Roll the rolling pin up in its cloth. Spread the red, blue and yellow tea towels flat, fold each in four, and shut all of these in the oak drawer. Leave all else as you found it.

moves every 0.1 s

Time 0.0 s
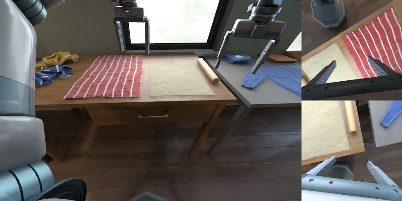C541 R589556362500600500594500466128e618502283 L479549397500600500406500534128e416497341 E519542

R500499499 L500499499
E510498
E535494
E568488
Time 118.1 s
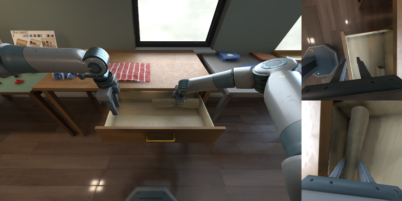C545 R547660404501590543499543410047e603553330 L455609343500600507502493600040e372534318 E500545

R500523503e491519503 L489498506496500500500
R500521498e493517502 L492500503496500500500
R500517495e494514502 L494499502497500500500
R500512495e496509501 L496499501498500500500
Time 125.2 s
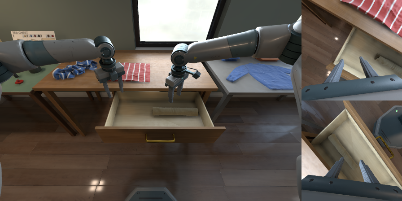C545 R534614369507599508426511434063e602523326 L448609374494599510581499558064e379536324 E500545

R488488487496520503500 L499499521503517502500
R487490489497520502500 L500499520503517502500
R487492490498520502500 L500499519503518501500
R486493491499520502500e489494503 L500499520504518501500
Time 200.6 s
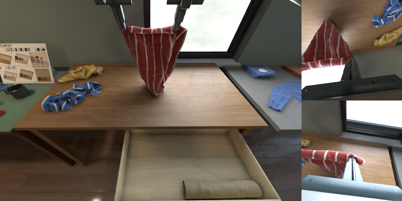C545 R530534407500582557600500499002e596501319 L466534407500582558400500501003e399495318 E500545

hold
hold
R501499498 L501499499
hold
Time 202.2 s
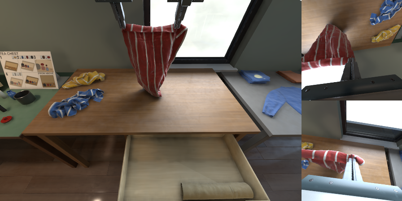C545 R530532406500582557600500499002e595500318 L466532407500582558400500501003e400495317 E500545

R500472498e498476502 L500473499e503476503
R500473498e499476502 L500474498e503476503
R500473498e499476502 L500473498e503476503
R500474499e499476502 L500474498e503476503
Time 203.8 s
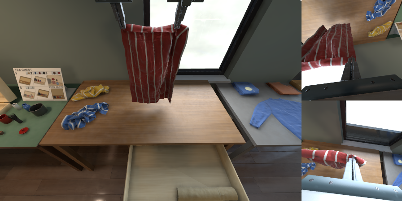C545 R530532406500582557600500499002e596500318 L467532407500582558400500501003e400495317 E500545

R500473498e499476502 L500474498e503476503
R500476499e499477502 L500476498e502477503
R500481499e500480503 L500481498e501480504
R500487499e500487503 L500487498e502486504
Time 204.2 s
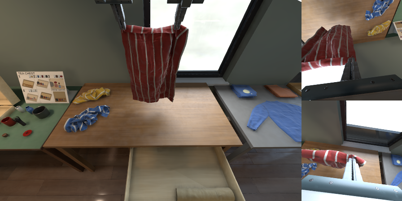C545 R530533406500582557600500499002e596500318 L467533407500582558400500501003e400495317 E500545

L500493499
hold
hold
R500498498
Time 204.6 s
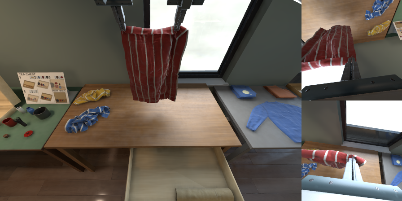C545 R530534406500582557600500499002e596500318 L467534407500582558400500501003e399495317 E500545

hold
hold
hold
hold
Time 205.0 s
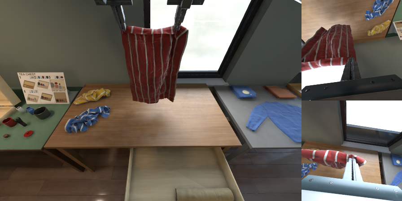C545 R530534406500582557600500499002e596500318 L467534407500582558400500501003e399495317 E500545

hold
hold
hold
L500498498
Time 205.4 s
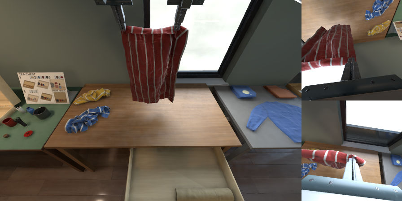C545 R530534406500582557600500499002e596500318 L467534407500582558400500501003e399495317 E500545

hold
hold
hold
hold
hold
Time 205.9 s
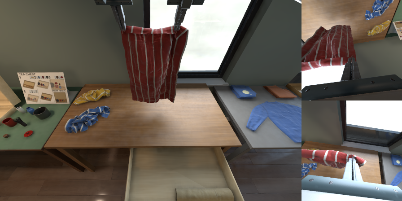C545 R530534406500582557600500499002e596500318 L467534407500582558400500501003e399495317 E500545

hold
hold
hold
hold
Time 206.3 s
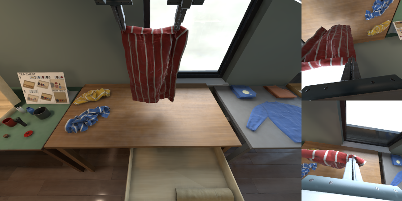C545 R530534406500582557600500499002e596500318 L467534407500582558400500501003e399495317 E500545

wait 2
B502500500
B510500501
B520500502
B527500503
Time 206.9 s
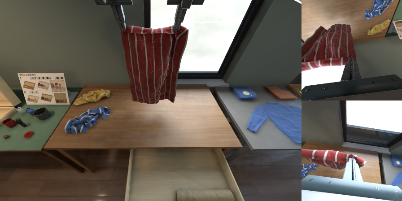C544 R530533407500582558600500499002e596500321 L467533407500581558400500501003e399495320 E500545

B525500502
B516500501
hold
hold
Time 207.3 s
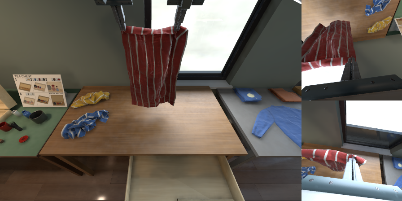C545 R530535405500583556600500499002e596499314 L467535406500582557400500501003e399494313 E500545

hold
hold
hold
hold
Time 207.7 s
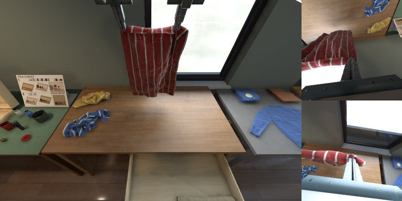C544 R530533407500582558600500499002e596500320 L467533407500581558400500501003e399495319 E500545

hold
hold
hold
hold
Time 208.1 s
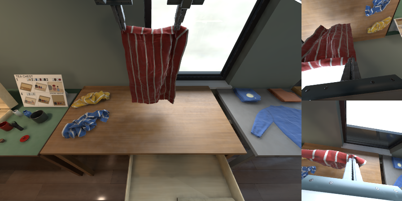C545 R530534406500582557600500499002e596500317 L467534406500582558400500501003e399495316 E500545

hold
hold
R500501501 L500501501
hold
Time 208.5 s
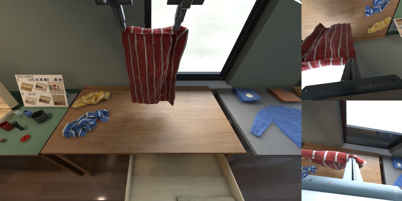C545 R530534406500582557600500499002e596500319 L467534407500582558400500501003e399495317 E500545

hold
hold
hold
R500498498 L500498498
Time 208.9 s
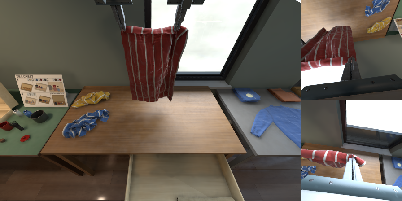C545 R530534406500582557600500499002e596500318 L467534406500582558400500501003e399495317 E500545

hold
hold
hold
hold
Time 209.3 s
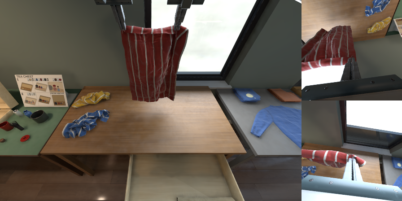C545 R530534406500582557600500499002e596500318 L467534406500582558400500501003e399495317 E500545

hold
hold
hold
hold
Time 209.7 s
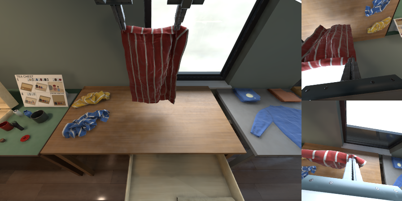C545 R530534406500582557600500499002e596500318 L467533406500582558400500501003e399495317 E500545

hold
hold
hold
hold
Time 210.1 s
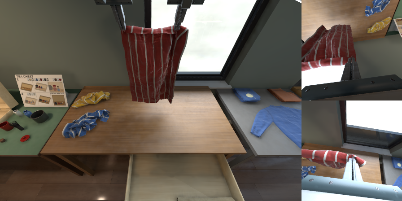C545 R530534406500582557600500499002e596500318 L467534406500582558400500501003e399495317 E500545

hold
hold
hold
hold
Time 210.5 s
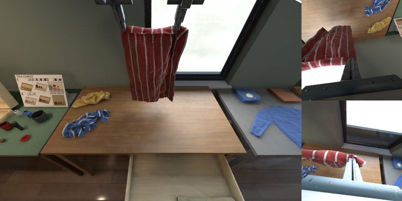C545 R530534406500582557600500499002e596500318 L467534406500582558400500501003e399495317 E500545

hold
hold
hold
hold
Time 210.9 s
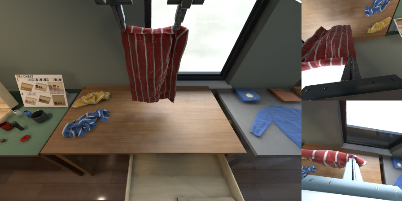C545 R530534406500582557600500499002e596500318 L467534406500582558400500501003e399495317 E500545

hold
hold
hold
hold
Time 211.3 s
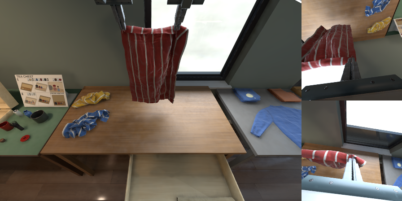C545 R530534406500582557600500499002e596500318 L467534406500582558400500501003e399495317 E500545

hold
hold
hold
hold
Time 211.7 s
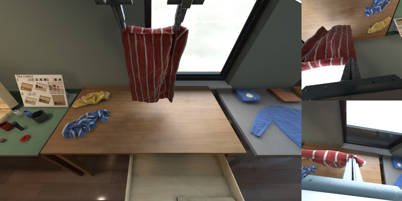C545 R530534406500582557600500499002e596500318 L467534406500582558400500501003e399495317 E500545

hold
hold
hold
R500499502501500500500 L500499502501500500500
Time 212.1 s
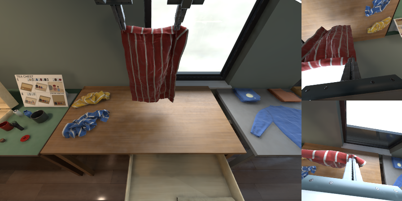C545 R530534406500582557600500499002e596500318 L467534406500582558400500501003e399495317 E500545

R500500507503500500500 L500500507503500500500
R500501514505500500500 L500501514504500500500
R500502519506500500500 L500502520506500500500
R501502525508500500500 L500502526508500500500
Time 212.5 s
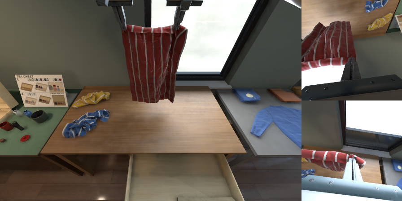C545 R530534412501579561600500499002e596501319 L467534412500579562400500501003e400496318 E500545

R501503530509500500500 L501504530509500500500
R501504537511500500500 L501504536511500500500e508512511
R501505541513500500500 L501505541513500500500e510514513
R501507544514500500500 L500507544514500500500e510517514
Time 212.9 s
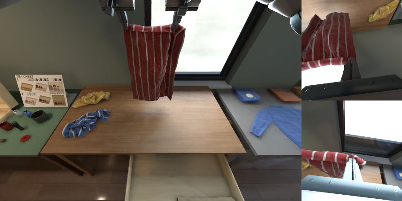C545 R530536425501571571600500499002e594505322 L467536425500570571400500501003e402500321 E500545

R501507544515500500500 L500508545514500500500e511520515
R500508544515500500500 L500509545514501500500e511521516
R500508544515499500500 L501508545514501500500
R500509544513499500500 L500509544513501500500
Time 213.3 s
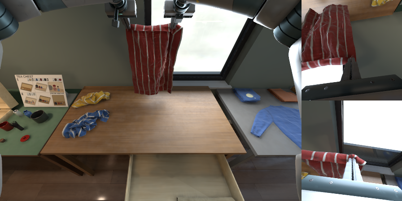C545 R531540441501558582600500499002e591511326 L467540441501558581400500501003e405506326 E500545

R501510543512500500500 L500510543512500500500
R500512542511500500500 L500512542511500500500
R500513541510500500500 L500514542510500500500e523526517
R500514541509500500500 L499515541509500500500e525527517
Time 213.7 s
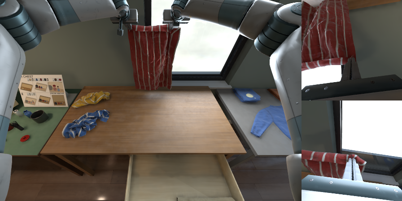C545 R531544456501548588600500499002e586518330 L468544457501548588400500501003e411514331 E500545

R500516540509500500500 L500515540509500500500e528528517
R500517540509500500500 L500517539509500500500e530532517
R500518538509500500500 L500518539509500500500e533533516
R500517535508500500500 L500517535508500500500
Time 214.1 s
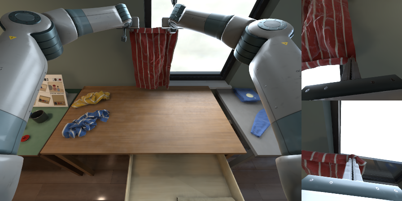C545 R531550470501539592600500499002e578527335 L468551471501540592400500502003e419523336 E500545

R500515531507500500500 L500515531507499500500
R500512525506500500500 L500513525506500500500
R500510519505500500500 L500511520506500500500
R501508514504500500500 L499507514
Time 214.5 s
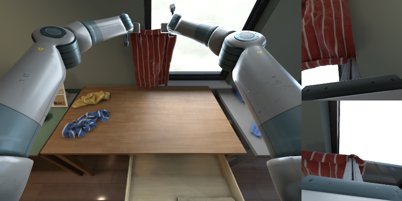C545 R531556480501533594600500499002e568534338 L468556481501533594400500502003e428532339 E500545

R501505509504500500500 L499505509504500500500
R500503504 L500503503
hold
L500499497
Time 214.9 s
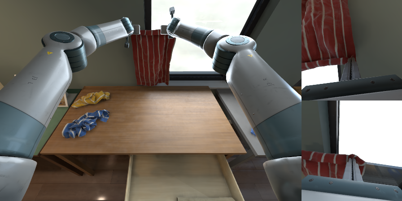C545 R531557482501531595600500499002e564538338 L468557483501531595400500502003e432535340 E500545

hold
hold
hold
hold
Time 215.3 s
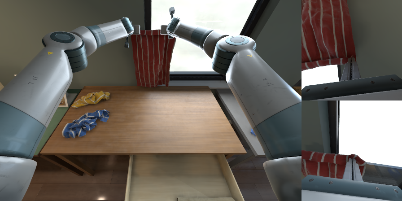C545 R531557483501531595600500499002e564538339 L468557483501531595400500502003e432535340 E500545

R500499496
R500499495 L501499495
hold
hold
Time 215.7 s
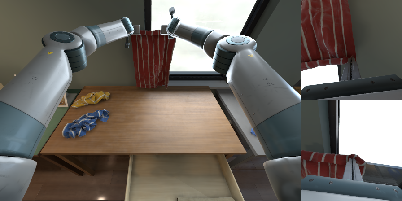C545 R531557482501531595600500499002e564538338 L468557483501531595400500502003e432535340 E500545

hold
hold
L499499496
hold
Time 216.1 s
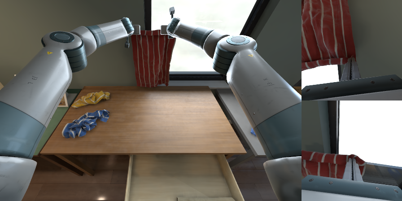C545 R531557482501531595600500499002e564537338 L468557483501531595400500502003e432535340 E500545

hold
hold
hold
hold
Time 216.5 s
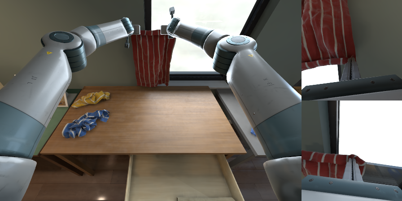C545 R531557482501531595600500499002e564537338 L468557483501531595400500502003e432535340 E500545

hold
hold
hold
hold
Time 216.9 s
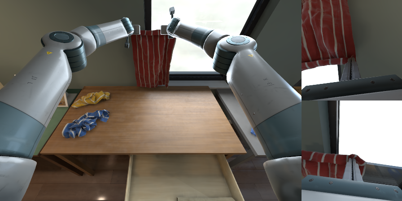C545 R531557482501531595600500499002e564537338 L468557483501531595400500502003e432535340 E500545

hold
hold
hold
hold
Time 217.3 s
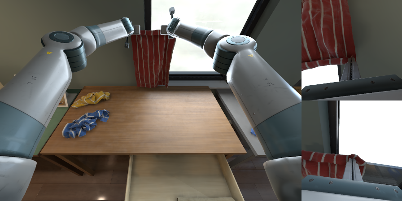C545 R531557482501531595600500499002e564537338 L468557483501531595400500502003e432535340 E500545

hold
hold
hold
hold
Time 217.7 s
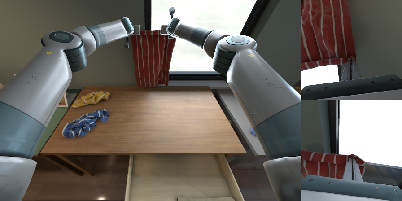C545 R531557482501531595600500499002e564537338 L468557483501531595400500502003e432535340 E500545

hold
hold
hold
hold
hold
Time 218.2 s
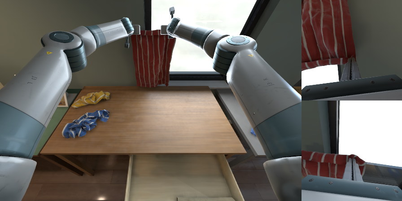C545 R531557482501531595600500499002e564537338 L468557483501531595400500502003e432535340 E500545

hold
hold
hold
hold
